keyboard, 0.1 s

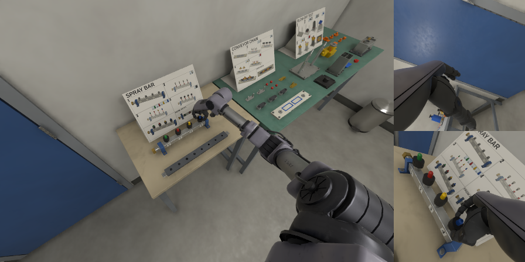R 19 717 574, 1 100 1, -90 1 43, 18, tips 15 23 124, 23 70 126, 5 43 74, -11 40 65, -27 38 59. L -500 726 -164, -66 72 -18, 66 45 -61, 96, tips 15 12 123, 26 -105 124, 5 -106 125, -16 -106 122, -40 -102 103. Base. Head -53 56. Camera 1655, 0 83 56, 100 0 0

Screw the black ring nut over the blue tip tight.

R> q11
